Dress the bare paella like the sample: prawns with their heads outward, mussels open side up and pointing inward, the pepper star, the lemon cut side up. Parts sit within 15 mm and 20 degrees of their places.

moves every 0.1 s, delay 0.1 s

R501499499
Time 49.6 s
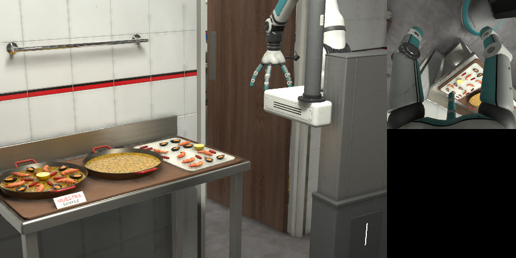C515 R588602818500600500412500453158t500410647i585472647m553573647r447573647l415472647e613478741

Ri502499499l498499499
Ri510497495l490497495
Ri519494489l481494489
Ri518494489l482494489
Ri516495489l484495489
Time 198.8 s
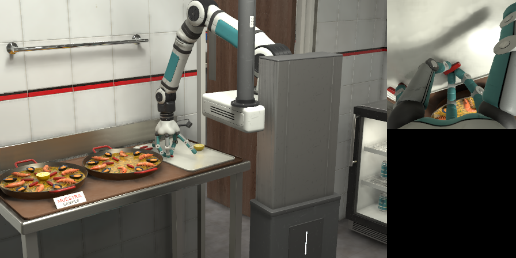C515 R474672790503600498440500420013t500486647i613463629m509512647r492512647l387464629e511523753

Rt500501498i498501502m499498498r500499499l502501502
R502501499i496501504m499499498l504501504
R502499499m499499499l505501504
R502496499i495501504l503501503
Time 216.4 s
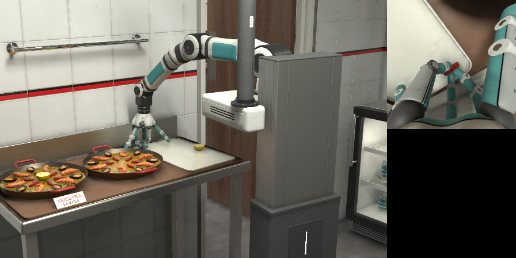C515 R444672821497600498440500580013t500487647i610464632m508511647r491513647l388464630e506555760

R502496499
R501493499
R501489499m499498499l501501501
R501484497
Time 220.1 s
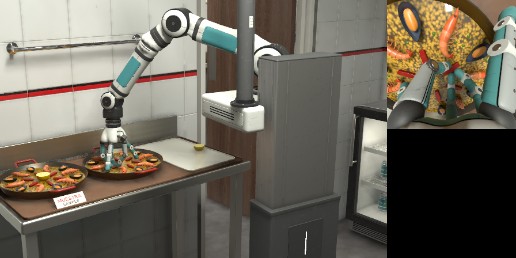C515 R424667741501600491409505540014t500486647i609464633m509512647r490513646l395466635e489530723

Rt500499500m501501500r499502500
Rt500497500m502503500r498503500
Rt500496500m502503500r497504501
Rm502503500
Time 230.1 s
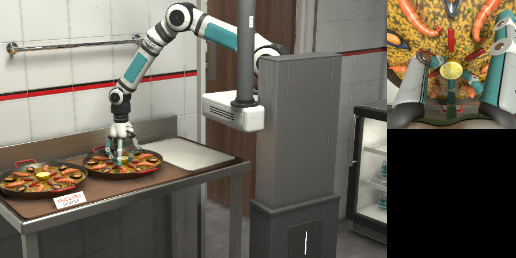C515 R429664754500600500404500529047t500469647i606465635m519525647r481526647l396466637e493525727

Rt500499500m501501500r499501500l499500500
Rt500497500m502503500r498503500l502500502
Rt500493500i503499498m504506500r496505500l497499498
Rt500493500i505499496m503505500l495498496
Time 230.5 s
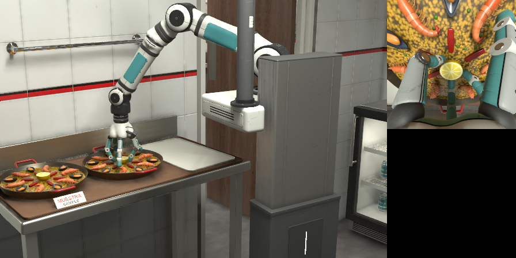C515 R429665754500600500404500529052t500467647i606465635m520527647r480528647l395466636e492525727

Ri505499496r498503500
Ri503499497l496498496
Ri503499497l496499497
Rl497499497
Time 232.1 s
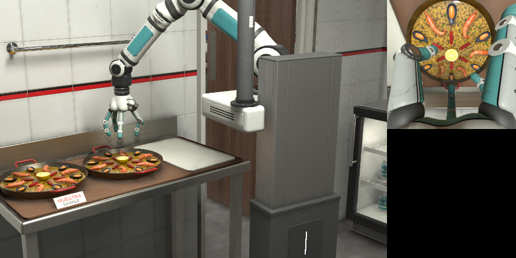C515 R432634750499600500404499529097t500443647i611464631m533545647r467546647l389464631e504504721

R531489463t500489499m507510499r493509499
R528496465t500489499m507509499r493509499
R522499472t500489500m507509500r493510500
R516499481t500488500m507509500r493510500
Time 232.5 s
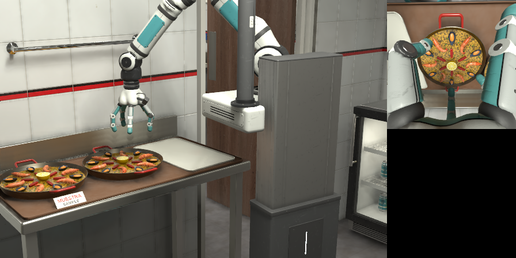C515 R444628735500600500404499529125t500429646i611464631m541557646r459556647l389464631e513493713

R509499490t500490500m507510500r493510500
Rt500488500m507509500r494509500
Rt500494501m505507500r495507500
Rt500495500
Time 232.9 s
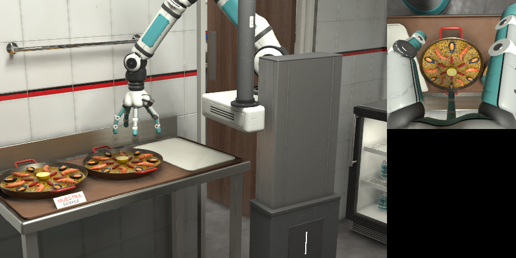C515 R448628730500600500404500529155t500415647i612464630m550569647r450569647l388464630e515491711

hold
hold
hold
hold
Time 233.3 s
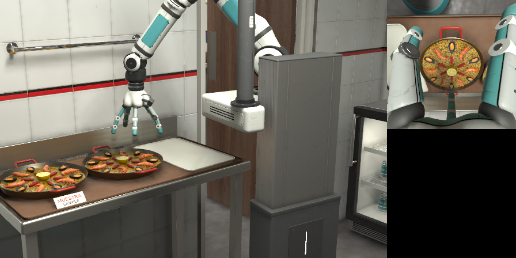C515 R448628730500600500404500529158t500410647i612464630m553573647r447573647l388464630e515491711

hold
hold
hold
hold
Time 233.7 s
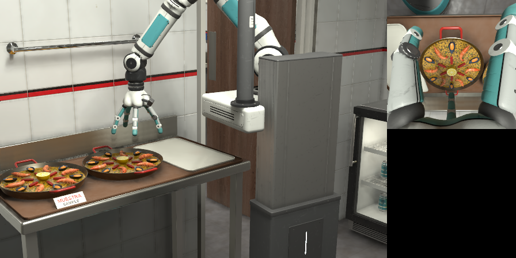C515 R448628730500600500404500529158t500410647i612464630m553573647r447573647l388464630e515491711

hold
hold
hold
hold
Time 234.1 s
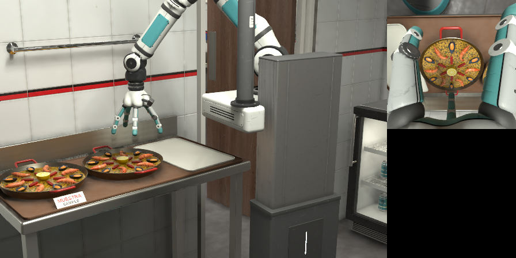C515 R448628730500600500404500529158t500410647i612464630m553573647r447573647l388464630e515491711

done
